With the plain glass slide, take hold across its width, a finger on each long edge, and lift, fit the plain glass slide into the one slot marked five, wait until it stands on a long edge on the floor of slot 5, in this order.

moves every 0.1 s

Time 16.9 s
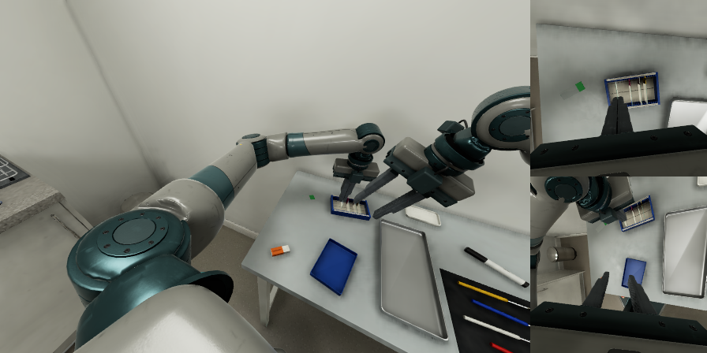C539 R561585327470593523573538444044e633545248 L574628374501600507597500477000e489575378

L500504499e501499500
hold
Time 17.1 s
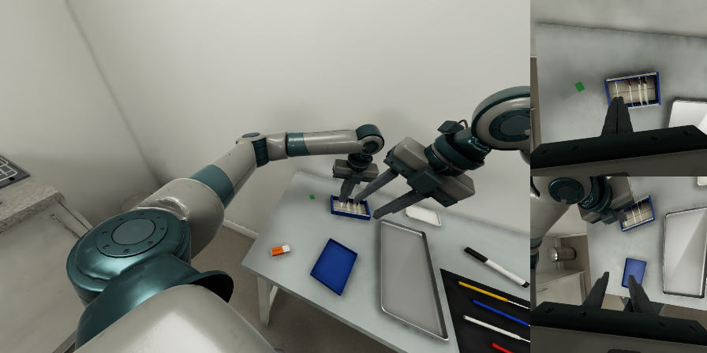C539 R561584327470593523573538444044e633545248 L574628373502600507597500477000e489575378

hold
L500499498
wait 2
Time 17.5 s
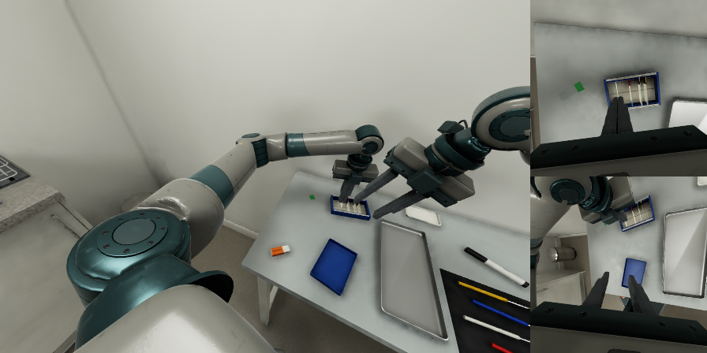C539 R561585327470593523573538444044e633545248 L574629373502600507597500477000e489575378

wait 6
L499500499
L499501500
